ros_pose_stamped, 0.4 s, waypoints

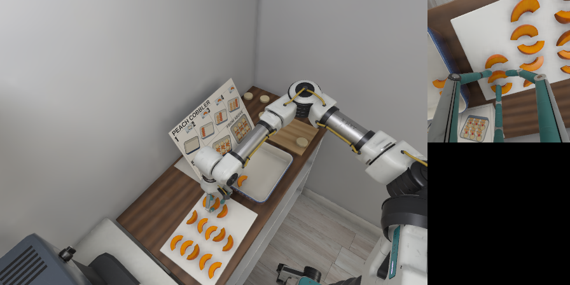R 578 -59 48, 0 0 -100, 81 59 0, 37, tips 0 -25 200, 22 12 199, -21 12 199. Base. Camera 301 316 989, 36 -53 -77, -87 -48 -7
pose: {position: {x: 0.5779, y: -0.0594, z: 0.0482}, orientation: {x: -0.455, y: -0.891, z: -0.002, w: 0.001}}
gripper: {position: 0.0370}
thumb: {thumb_x: 0.0000, thumb_y: -0.0251, thumb_z: 0.1998}
index: {index_x: 0.0218, index_y: 0.0125, index_z: 0.1993}
middle: {middle_x: -0.0213, middle_y: 0.0121, middle_z: 0.1994}
base: {forward: 0.0000, left: 0.0000, turn_left: 0.000}

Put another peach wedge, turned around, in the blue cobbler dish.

pose: {position: {x: 0.5775, y: -0.0594, z: 0.0229}, orientation: {x: -0.451, y: -0.892, z: 0.001, w: -0.001}}
gripper: {position: 0.0378}
thumb: {thumb_x: 0.0000, thumb_y: -0.0254, thumb_z: 0.1997}
index: {index_x: 0.0223, index_y: 0.0126, index_z: 0.1992}
middle: {middle_x: -0.0217, middle_y: 0.0122, middle_z: 0.1994}
base: {forward: 0.0000, left: 0.0002, turn_left: 0.000}
